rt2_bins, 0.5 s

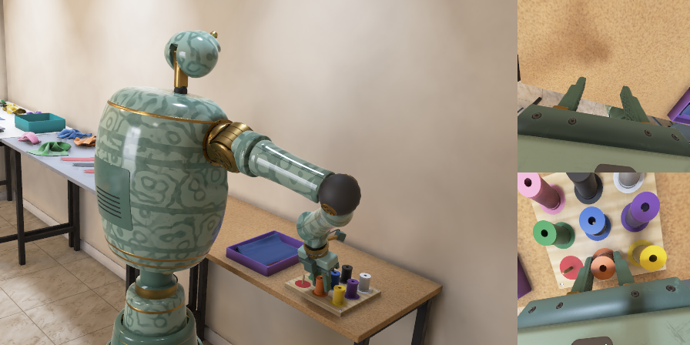R 312 -373 27, 33 0 -94, 0 -100 0, 33. L 395 332 156, 1 -1 -100, 10 -100 1, 60. Base. Camera -836 -1204 754, 69 67 -28, 71 -70 8

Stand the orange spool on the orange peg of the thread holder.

0 127 128 127 128 128 128 147 128 128 128 128 128 128 116 128 128 128
